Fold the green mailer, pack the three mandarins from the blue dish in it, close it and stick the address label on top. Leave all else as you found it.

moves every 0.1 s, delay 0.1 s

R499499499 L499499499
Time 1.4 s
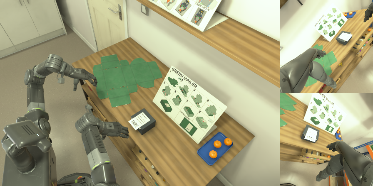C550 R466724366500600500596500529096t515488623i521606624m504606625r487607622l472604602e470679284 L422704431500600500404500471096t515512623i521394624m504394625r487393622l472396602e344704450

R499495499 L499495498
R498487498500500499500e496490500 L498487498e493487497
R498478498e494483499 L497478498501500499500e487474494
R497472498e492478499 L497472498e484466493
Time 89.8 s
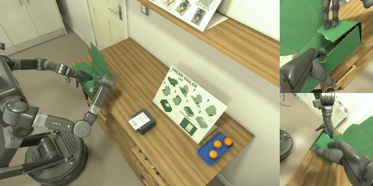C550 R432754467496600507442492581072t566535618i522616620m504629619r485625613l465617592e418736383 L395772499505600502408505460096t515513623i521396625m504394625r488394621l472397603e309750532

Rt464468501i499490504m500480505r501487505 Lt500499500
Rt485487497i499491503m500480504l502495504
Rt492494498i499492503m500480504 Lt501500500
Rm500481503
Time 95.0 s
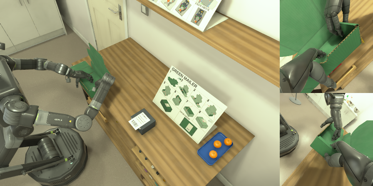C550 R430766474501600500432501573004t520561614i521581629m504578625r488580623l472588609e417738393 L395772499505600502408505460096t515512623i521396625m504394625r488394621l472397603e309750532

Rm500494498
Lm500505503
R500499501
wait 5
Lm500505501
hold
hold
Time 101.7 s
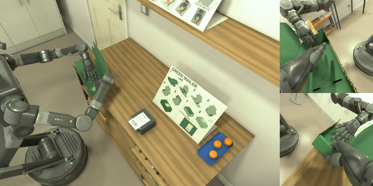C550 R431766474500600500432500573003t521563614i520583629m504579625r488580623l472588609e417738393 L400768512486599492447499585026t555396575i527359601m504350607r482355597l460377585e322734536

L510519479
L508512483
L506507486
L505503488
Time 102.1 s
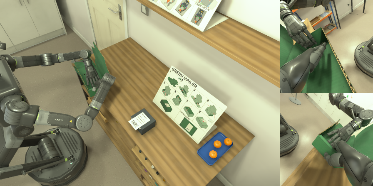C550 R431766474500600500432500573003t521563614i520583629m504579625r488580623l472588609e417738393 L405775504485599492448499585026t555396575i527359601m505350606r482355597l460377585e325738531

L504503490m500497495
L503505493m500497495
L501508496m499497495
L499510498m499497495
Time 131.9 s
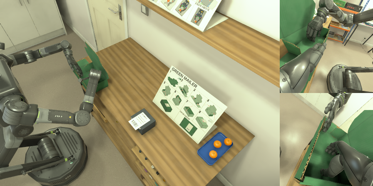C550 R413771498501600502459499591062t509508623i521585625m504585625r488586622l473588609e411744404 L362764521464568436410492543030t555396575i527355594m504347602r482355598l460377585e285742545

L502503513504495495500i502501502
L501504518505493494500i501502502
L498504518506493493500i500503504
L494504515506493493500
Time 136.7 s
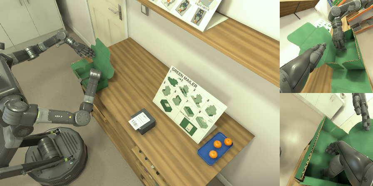C550 R413771498501600502459499591062t509508623i521585625m504585625r488586622l473588609e411744404 L391747542525596488414528544029t555396575i527357597m504347602r482355598l460377585e290736547

L470506496500500501500l499501500
L461507505l500501501
L454508513l501501501
L451509517e448489500
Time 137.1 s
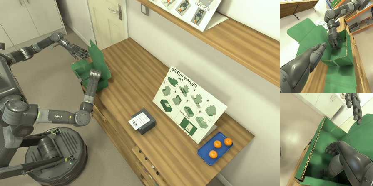C550 R413771498501600502459499591062t509508623i521585625m504585625r488586622l473588609e411744404 L379749541525596488414527543029t555396575i527357597m504347602r482355598l459377584e277737548

L450510519500501502500l501500501
L450510519
L456509517
L466507513500500501500
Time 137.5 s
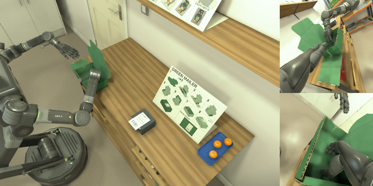C550 R413771498501600502459499591062t509508623i521585625m504585625r488587622l473588609e411744404 L358753549524596488414527544029t555396575i527357597m504347602r482355598l460377585e256732547

L479504508
L492501504
hold
hold
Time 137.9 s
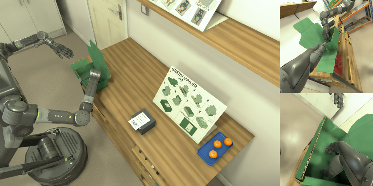C550 R413771498501600502459499591062t509508623i521585625m504585625r488586622l473588609e411744404 L347755552524596488414526544029t555396575i527357597m504347602r482355598l460377585e246727545

hold
hold
hold
L496507496500497499500e487488498
L490513491500494499500e474477495
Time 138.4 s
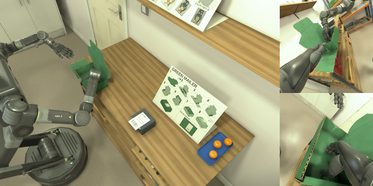C550 R413771498501600502459499591062t509508623i521585625m504585625r488586622l473588609e411744404 L347754553523597488414526544029t555396575i527357597m504347602r482355598l460377585e246727545

L486515489499492498500e469473492
L486514488499493498500e473477491
L487515488499493498500e476485489
L487517487499493498500e478501484
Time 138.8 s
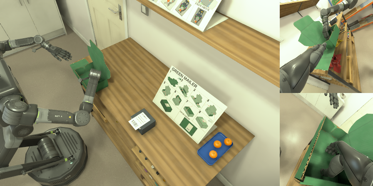C550 R413771498501600502459499591062t509508623i521585625m504585625r488586622l473588609e411744404 L342760549527596490411529535029t555396575i527357597m504347602r482355598l460377585e236718543

L486518486499492498500e478519477
L485519486499491498500e477530470
L484519487499490498500e478535464
L480525484499488497500e475534455
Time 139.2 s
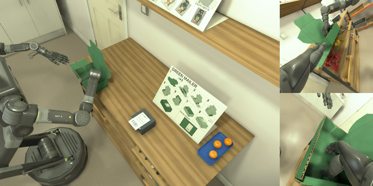C550 R413771498501600502459499591062t509508623i521585625m504585625r488586622l473588609e411744404 L336767544531595492409532525029t555396575i527357597m504347602r482355598l460377585e227723534

L477533482499486497500e473530448
L480537490499488498500e481523456
L487537502500492498500e493519471
L496538514
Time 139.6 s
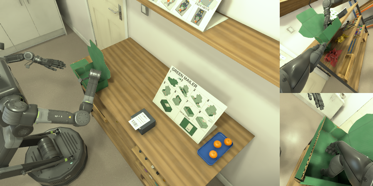C550 R413771498501600502459499591062t509508623i521585625m504585625r488586622l473588609e411744404 L327779538537593497407537508029t555396575i527357597m504347602r482355598l460377585e217735515

L504535522500499500500
L519522527
L528509525
L523501517
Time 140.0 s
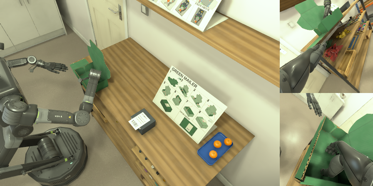C550 R413771498501600502459499591062t509508623i521585625m504585625r488587622l473588609e411744404 L330792547538593498408538505029t555396575i527357597m504347602r482355598l460377585e225744518

hold
hold
hold
hold
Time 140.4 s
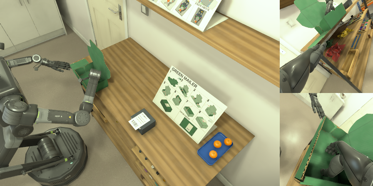C550 R413771498501600502459499591062t509508623i521585625m504585625r488586622l473588609e411744404 L333793550538593498407538505029t555396575i527357597m504347602r482355598l460377585e227744519

L503487502500502501500
L503474504500505502500
L505467506500508502500
L506468507500510502500
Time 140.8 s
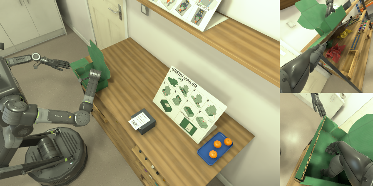C550 R413771498501600502459499591062t509508623i521585625m504585625r488587622l473588609e411744404 L333788551537593497407537508029t555396575i527357597m505347602r482355598l460377585e227741522

L508467507500512503500
L510467507501513504500
L512469505501514503500m499498498
L514470504501515503500
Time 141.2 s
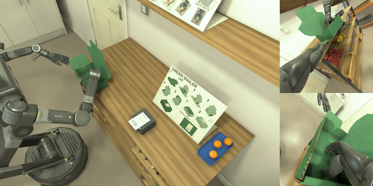C550 R413771498501600502459499591062t509508623i521585625m504585625r488586622l473588609e411744404 L336775553532594492408533523029t555396575i527357597m505348603r482355598l460377585e231735531

L516472503501516503500m499497497
L519473503501517503500
L521476502501517503500m500497497
L523477502501518503500m501499499
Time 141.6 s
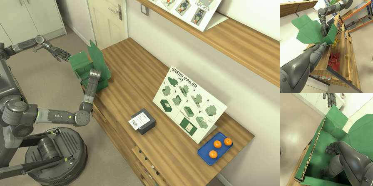C550 R413771498501600502459499591062t509508623i521585625m504585625r488587622l473588609e411744404 L341763554525596487415528544029t555396575i527357597m504347602r482355598l460377585e242731541

L526478500502518503500m501501500
L529479498502517503500m501502501
L531482495503515503500m500500499
L532484493503513502500m500496495
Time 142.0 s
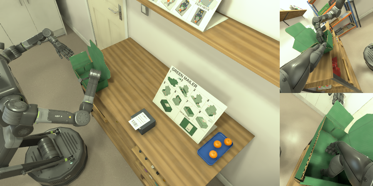C550 R413771498501600502459499591062t509508623i521585625m504585625r488587622l473588609e411744404 L350755554517597484427524565028t555396575i527357597m505349604r482355598l460377585e261734548

L531487491502510502500m500497496
L531490490502508502500m499497496
L530492488502506502500
L530494487503505502500
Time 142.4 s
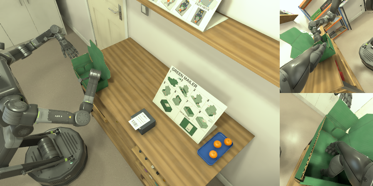C550 R413771498501600502459499591062t509508623i521585625m504585625r488586622l473588609e411744404 L362749551512598485438519576029t555396575i527357597m505347601r482355598l460377585e280733550

L529497486503503502500
L528500485503502502500m499500501
L526504485504501502500
L525508486504501502500m499499499
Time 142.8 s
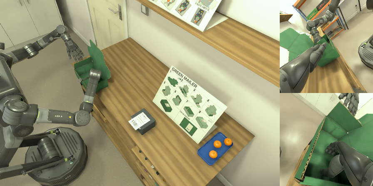C550 R413771498501600502459499591062t509508623i521585625m504585625r488586622l473588609e411744404 L373748546508599488442514580030t555396575i527357597m505346600r482355598l460377585e292732549

L522513487504501503500m499499499
L517516488504501503500
L510512492m499500501
hold
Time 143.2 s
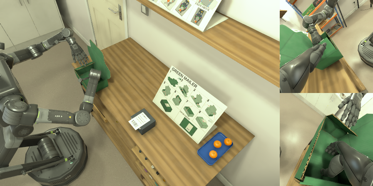C550 R413771498501600502459499591062t509508623i521585625m504585625r488587622l473588609e411744404 L382753540504600494443508582030t555396575i527357597m505345600r482355598l460377585e300733547

hold
Lm499502502
Lm499503503
Lt504502501i500501502m500503504
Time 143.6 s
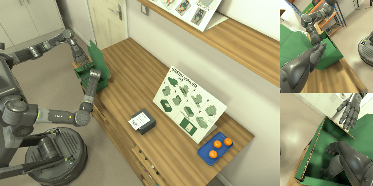C550 R413771498501600502459499591062t509508623i521585625m504585625r488586622l473588609e411744404 L382754540505600494443508582030t555396575i527357597m504345600r482355598l460377585e300733547

Lt519519511i498509510m500508508r500502502
Lt522547530i496521519m500523518r502511510l502503504
Lt500575543i495530522m499534521r503521517l506508509
Lt457590540i496528517m499538517r504527518l510515514
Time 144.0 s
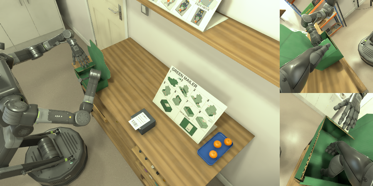C550 R413771498501600502459499591062t509508623i521585625m504585625r488586622l473588609e411744404 L382754540505600494443508582039t572413585i525365607m505352607r483359601l460378586e300733547

Lt445572522m500525510r503520512l510515513
Lt455543505i499510504m500516505r502516507l506510508
Lt480520497m500515503r501510504l503505504
Lt493508498i500501501m500515502l501501501
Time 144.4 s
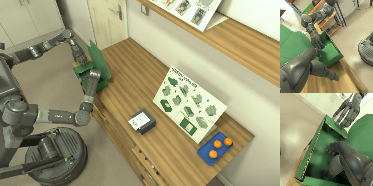C550 R413771498501600502459499591062t509508623i521585625m504585625r488587622l473588609e411744404 L382754540505600494443508582096t525505625i521393624m504385624r487386619l471394601e300733547

Lt495503499m500515502
L502503500m500512502
L504507500502500502500
L505510499
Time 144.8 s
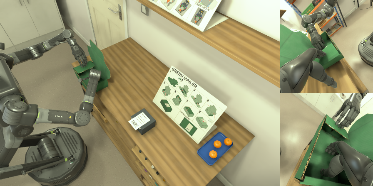C550 R413771498501600502459499591062t509508623i521585625m504585625r488586622l473588609e411744404 L383753539505600493443509582096t516512623i521396625m504394625r487393622l472396602e301733547

L505513499
L505515500502499503500
hold
L504515500504500504500m497505503
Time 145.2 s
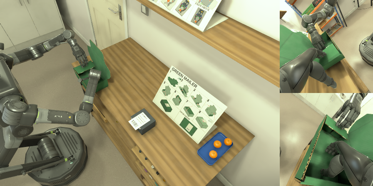C550 R413771498501600502459499591062t509508623i520585625m504585625r488586622l473588609e411744404 L384754539506600493444509582096t515512623i521396625m506397624r487393622l472396602e301734546

L505516499505501505500m497504503
L507519497506502506500m496503503
L508521496506503507500m496502503
L508524496506504507500m495500503
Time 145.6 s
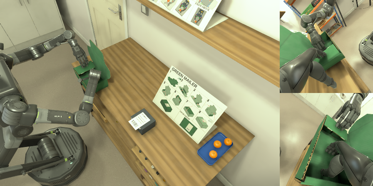C550 R413771498501600502459499591062t508508623i520585625m504585625r488586622l473588609e411744404 L385754538506600494445508583096t515512623i521396625m506398624r487393622l472396602e303733546

L508522496505504506500m497504503
L508515496504505503500m498502502
L508513495503506501500i500498499
L507511495501505501500m500501500
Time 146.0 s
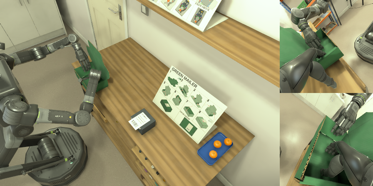C550 R413771498501600502459499591062t510508623i521585625m504585625r488587622l473588609e411744404 L387762537500600499451501587096t515512623i521395625m502396627r487393622l472395602e307734544

Lm501500499
Li500497499
L501501500501500500500m502499499
Li500497499m502498499
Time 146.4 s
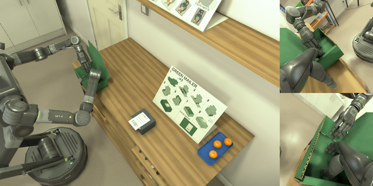C550 R413771498501600502459499591062t510508623i521585625m504585625r488586622l473588609e411744404 L389765535500600500455500589096t515512623i521395624m502395627r487393622l472395602e309735543

Lm502499499
L500500500t501498501i500502501r500503500l500502501
Lt499491501i501500500r500510502l500509505
Lt497482503r499513503l497511506
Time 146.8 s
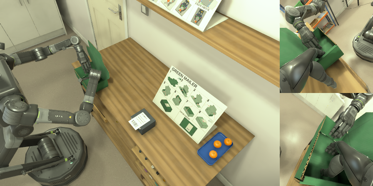C550 R413771498501600502459499591062t510508623i521585625m504585625r488586622l473588609e411744404 L389765535500600500455500589096t516511623i521393624m504393625r487395622l472397603e309735543

Lt497468504r499513502l497512505
Lt499466503i500503501m500508500r501498499l498506502
Lt501468500i500508502m500513501r501501499l500504501
L501500501t503474497i501513504m499513501r501513501l501505501
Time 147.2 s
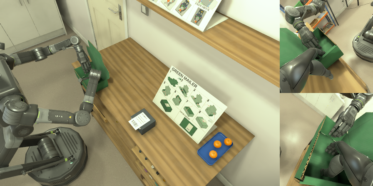C550 R413771498501600502459499591062t510508623i521585625m504585625r488586622l473588609e411744404 L389765535500600500455500589073t513482628i522393624m504395625r486402623l469410609e309735543

Lt504476494i501513503m498513500r499513501l502506501
Lt504480493i502514503m497513500r500513501l501505501
Lt503485493i501514502m498513499r500513500l501504500
Lt503489493i501514501m500512498r500513499l501504500
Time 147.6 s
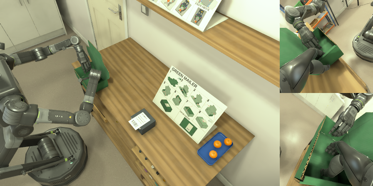C550 R413771498501600502459499591062t510508623i521585625m504585625r488587622l473588609e411744404 L389765535500600500455500589023t517449621i523408628m502411626r487414624l470416610e309735543

Lt502491493i499514501m501510499r500513499l501504500
Lt503488491i498513500r500513498l501504500
Lt504483488i496513500r501512498l501504500
Lt505477483i496513500
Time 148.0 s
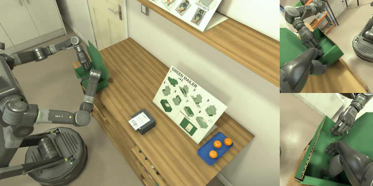C550 R413771498501600502459499591062t510508623i521585625m504585625r488586622l473588609e411744404 L389765535500600500455500589017t518448620i523415629m502418625r487421624l471420610e309735543

hold
Lt504478484i499511500m501505499
hold
hold
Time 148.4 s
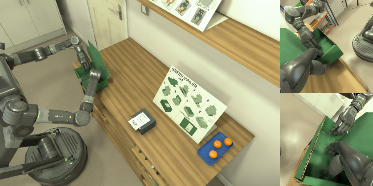C550 R413771498501600502459499591062t510508623i521585625m504585625r488587622l473588609e411744404 L389766536500600500455500589013t519446618i521416629m502419625r487422623l472423610e309735543

hold
hold
hold
hold
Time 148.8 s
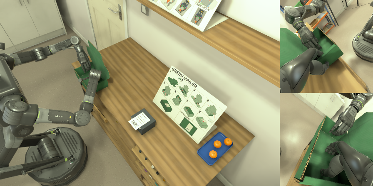C550 R413771498501600502459499591062t510508623i521585625m504585625r488586622l473588609e411744404 L389766536500600500455500589011t519445617i521417629m502420625r487423623l472423610e309735543

hold
hold
hold
hold
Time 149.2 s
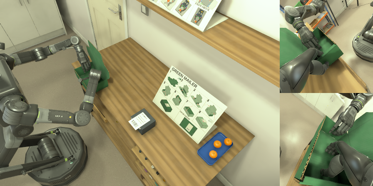C550 R413771498501600502459499591062t510508623i521585625m504585625r488586622l473588609e411744404 L389766536500600500455500589011t519445617i521417629m502420625r487423623l472423610e309735543

hold
hold
hold
L501498500499499499500
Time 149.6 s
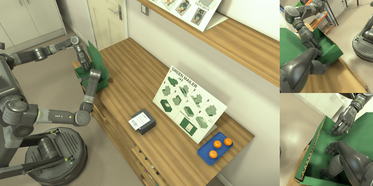C550 R413771498501600502459499591062t510508623i521585625m504585625r488587622l473588609e411744404 L389766536500600500455500589010t519445617i521418629m502420625r487423623l472423610e309735543

L501498500497499498500
L501498500496500497500t504481486
L501497499496500497500
hold
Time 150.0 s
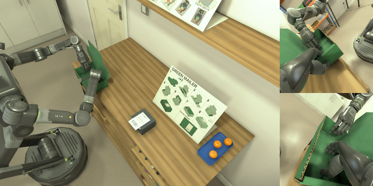C550 R413771498501600502459498591062t510507623i521585625m504585625r488587622l473588609e411744404 L389766536502600496455504589009t519444617i521419629m503421625r487424623l472423610e308736543

hold
L501497499
hold
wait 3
B504500500
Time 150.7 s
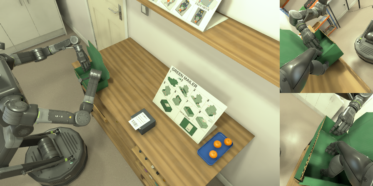C550 R413771498500600503459498591062t510507623i521585625m504584625r488586622l473588609e411744404 L389765536504600495455506589008t519444617i521419629m503421625r487425623l472423610e308736543

B514500500
B528500500
B540500500
L506498504 B547500500
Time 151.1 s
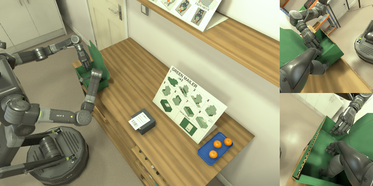C550 R416771500500600503458497591064t517506624i522584625m504584625r488586622l473588609e415745407 L392765538504600495455506589007t519444616i521421629m503422625r487424623l472423610e313736546

B547500501
L501497501499499500500 B539500501
R501518495501499500500 L498496498 B526500500
B512500500
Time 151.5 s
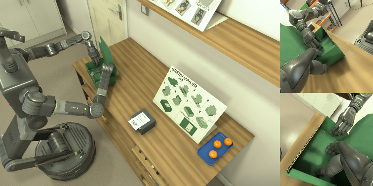C550 R434771514499600501459498591066t526503624i522584625m504584625r488586622l473588609e432744420 L410765552503600495455506589006t518443616i521422629m503422625r487424623l472423610e330736558

Ll500501500
Rt489507501i500500501 Lt505483487l501502499
Rt490507501 Lm500503499
Rt492507500i500498500 Lt505483487m500504499
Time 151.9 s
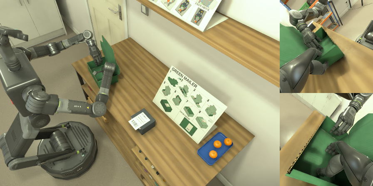C550 R434771514499600503459497591066t524504624i521586625m504585625r488586622l473588609e433744420 L410765552503600495455506589005t518443616i521423629m503423625r487425623l472424609e330736559

Rt492510500i500497500m500499500 Lm500505499l500499500
Rt492512500i500495500m500498500 Lt505483487m500504499l499499501
Rt492511500i500496500 Ll499500501
Rt492510500i500497500m500499500
Rt492509500
Rt492508501
